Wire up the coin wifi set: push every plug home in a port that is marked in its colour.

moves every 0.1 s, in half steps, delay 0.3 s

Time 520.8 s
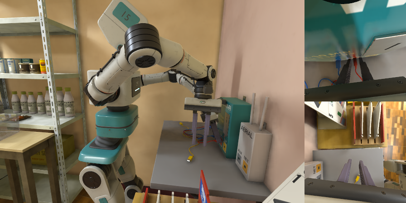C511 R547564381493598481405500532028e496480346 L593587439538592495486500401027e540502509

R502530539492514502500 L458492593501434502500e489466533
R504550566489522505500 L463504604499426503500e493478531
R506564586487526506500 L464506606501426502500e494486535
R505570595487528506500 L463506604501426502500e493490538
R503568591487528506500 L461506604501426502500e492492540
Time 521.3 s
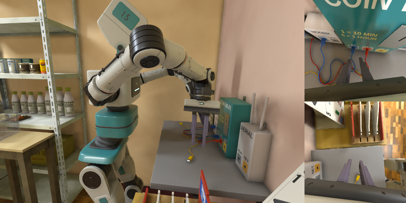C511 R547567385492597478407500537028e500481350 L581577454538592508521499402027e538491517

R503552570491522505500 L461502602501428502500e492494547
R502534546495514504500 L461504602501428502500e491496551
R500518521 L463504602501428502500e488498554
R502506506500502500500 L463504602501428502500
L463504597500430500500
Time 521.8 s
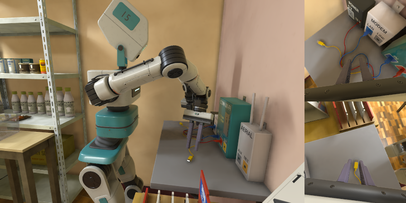C511 R548584408479593470419500558028e519489376 L571579483524593529579499439027e535488529

R500498500 L465504590502434499500
L474502571503450501500
L483500547501468502500
L491500524500482500500
hold
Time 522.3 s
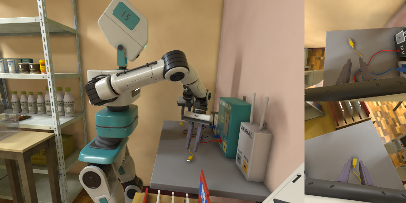C511 R548586411477593470421500561028e521491379 L560580510500593537600499502027e530488547

hold
hold
R499514498500494500500
R499530496500490500500
R499540496502490499500
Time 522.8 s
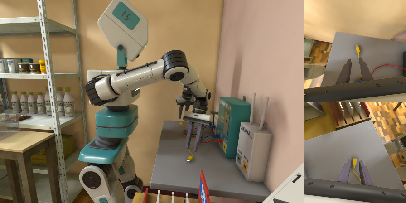C511 R548586411477593470421500561028e521491379 L558580516494593537598499518027e528489552

R499542498502490499500
R500538500500494500500
R501528502
R500516500
hold
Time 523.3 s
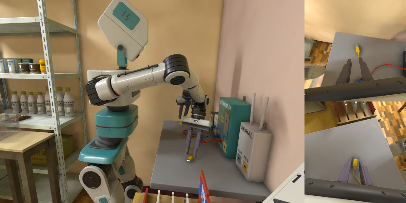C511 R548595410480593469416500554028e522496379 L558580516494593537598499518027e528489552

R500506500500500500472
hold
hold
hold
hold
hold
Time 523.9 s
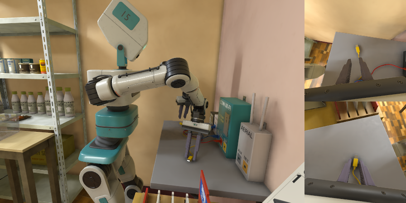C511 R548597410480593468416500554028e523497380 L558580516494593537598499518027e528489552

hold
hold
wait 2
R499484498
R501460497500496500500
R508438491500482500500
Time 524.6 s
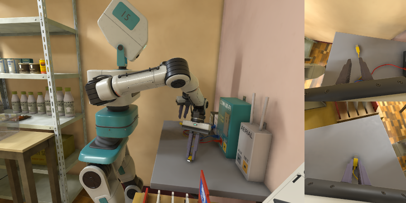C511 R548597410480593469416500554015e523497380 L558580516494593537598499518027e528489552

R516434484500464500500
R526452475500446500500e483464486
R535478470500432500500e484474484
R537490470500428500500 Le500494494
R536492468498428501500
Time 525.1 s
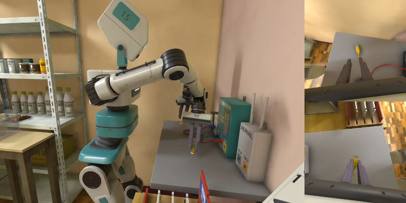C511 R551585408487593466407500536015e520490377 L558580516494593537598500518027e528489552

R536496468498426501500
R534500468500426500500
R534502468500428500500
R534504468500428500500
R537506470500426500500e468524430
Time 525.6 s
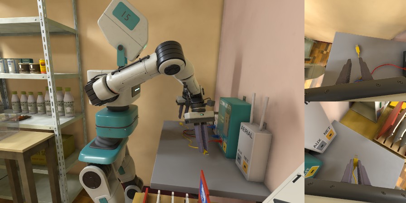C511 R561582399512593465405500468015e515486370 L558580516494593537598500518027e528488551

R537508470500426500500e465532429
R536512468500428500500e463530436
R539514469500430500500e464542440
R548516472499444498500e479542460
R557518476499460498500e498532486
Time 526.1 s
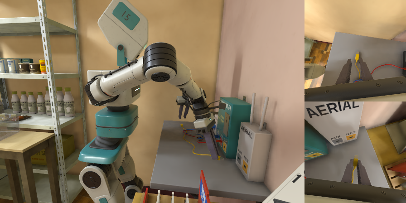C511 R571584391532593481449500414015e507490352 L558580516494593537598500518027e528488551

R554514485498478501500
R542510493498492501500
R522506497499498498500
R506502498
L500500500
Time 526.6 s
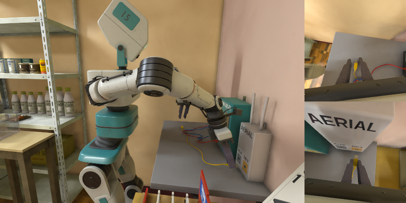C511 R584588385536593494485500401015e504499344 L558580516494593537598500518027e528488551

hold
hold
hold
hold
R515500500
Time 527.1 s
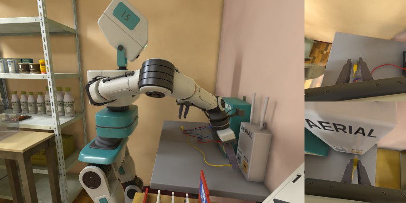C511 R586589384537593495485500401015e505500345 L558580516494593537598500517027e528488551

R529498497499500498500
R534500496499500496500
R536500495500500494500
R538500494500500494500
R540500494500500492500
R540498494
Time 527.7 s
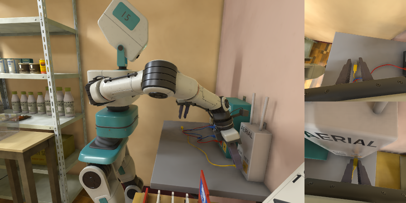C511 R591589384538592494485500401015e507501347 L558580516494593537598500518027e528488551

R532498494
R524498495500500494500
R516498497501500496500
R508498498499500498500
R502498499500500500500
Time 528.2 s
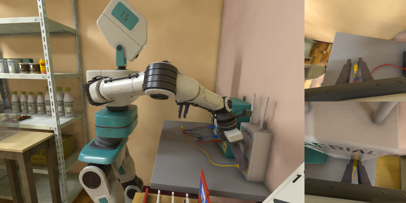C511 R593589384538592494485500401015e509502349 L557580516494593537598499517027e528488551

R502498499
hold
hold
R502500499500500500510
R503500501500500500513
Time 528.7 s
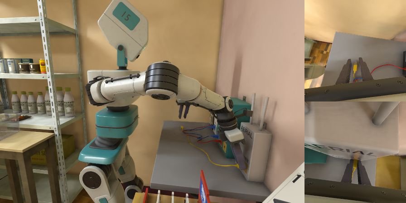C511 R593589384537593494486500401015e508502348 L558580516494593537598500518027e528488551

hold
R502500499500500500500
hold
R499498503 L499502498500502500500
R493486504 L499512484500516500500
R480470502 L499524471500530500500
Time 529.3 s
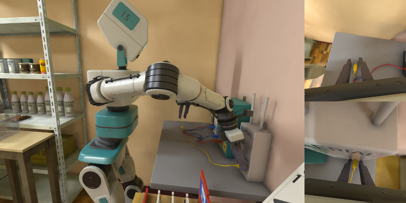C511 R593589383537593494486499401028e509502349 L558580516494593537598499518027e528488551

R458452500501500502500 L497528465500532500500
R437446499501500504540e459462471 L497526470500530500500
R416462493502500508540 L498514482500518500500
R401482485502500512540 L498504494500506500500
R397494480502500514540
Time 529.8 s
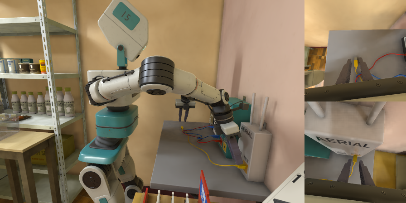C511 R586581384536593495486500401028e505498346 L558585510501593538600500497027e530490548

R406496481502500512540 L500500500
R429498487501500510538
R455500491500500508500e475496487
R478502496
hold
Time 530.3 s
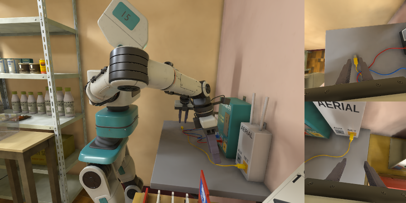C511 R561576380528596496486500401068e489494334 L557586508504593538600500491027e531490546

hold
hold
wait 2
L500514500
L500530500500502500500
L500540500
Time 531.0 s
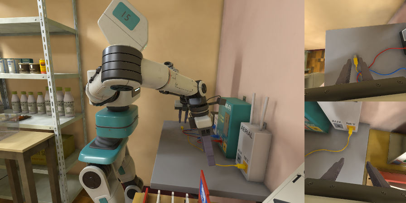C511 R557576379526597496486500401080e486494332 L557586508504593538600500492027e531490546

L500544500498502501500e511540503
L500538500e509536503
R500500500 L500530500e506524500
L500516500
hold
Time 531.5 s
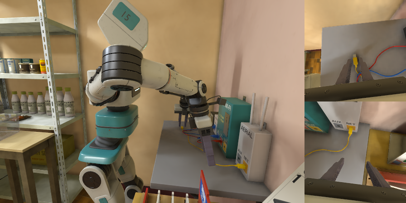C511 R557576379525597496486500401080e486494332 L557594508504593537600500490027e533496546

L500504500500500500472
hold
hold
hold
hold
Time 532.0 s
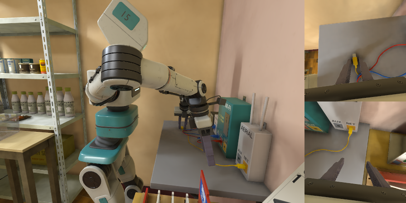C511 R557576379525597496486500401080e486494332 L557597509504593537600500490027e534499546

hold
hold
hold
L500482500
L503456495500504500500
L508436470500518500500
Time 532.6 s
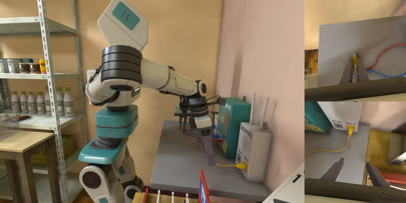C511 R557576379526597496486500401080e486494332 L557597508504593537600500490015e534499546

L511434440500534500500
L517456407501550502500e514472437
L523478386500564500500e520486416
L524490377500570500500e518496417
L524494375500570500500e513502422
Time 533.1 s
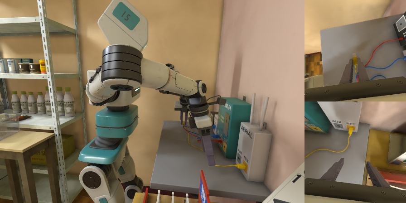C511 R557576379525597496486500401080e486494332 L559586502509593536597500477015e533493543

L526498375499570498500e511508427
L526502375497572499500e506510433
L524506375498572501500e504512438
L526510375497570499500e503518442
L526512377497570499500
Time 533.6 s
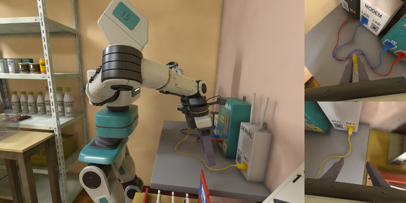C511 R557576379525597496486500401080e486494332 L566582468529592525564501423015e538492521

L528514382497566499500
L540516406497552499500
L551516436499534498500
L551516463497518499500
L545514484e500518485
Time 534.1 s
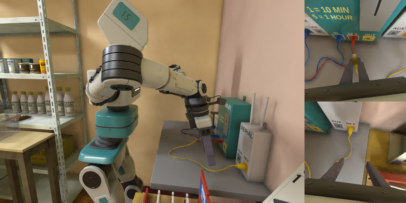C511 R557576379525597496486500401080e486494332 L573585434537593501502501400015e539498504

L529508497
L511502501500500500500
L501500502
hold
hold
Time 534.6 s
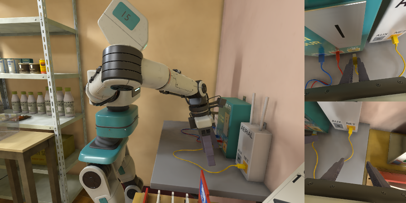C511 R557576379525597496486500401080e486494332 L584589424538593494485500401015e539505498

hold
L515498500499500498500
L528498495
L536500493499500496500
L538500494500498494500
